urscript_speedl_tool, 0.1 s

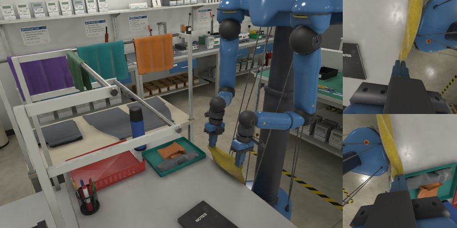R 174 722 1073, -10 99 -6, -85 -12 -51, 3. L 271 722 908, -11 99 -6, 85 12 51, 3. Base. Camera 834, -2 45 89, 100 5 0

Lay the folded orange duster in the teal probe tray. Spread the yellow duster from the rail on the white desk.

speedl(in_tool([0.000, 0.076, 0.015, 0.13, -0.05, -0.02]), a=5) # right
rq_move(240) # right
speedl(in_tool([0.002, -0.070, 0.023, -0.13, -0.01, -0.01]), a=5) # left
rq_move(240) # left
set_base([0.000, 0.000, 0.00])
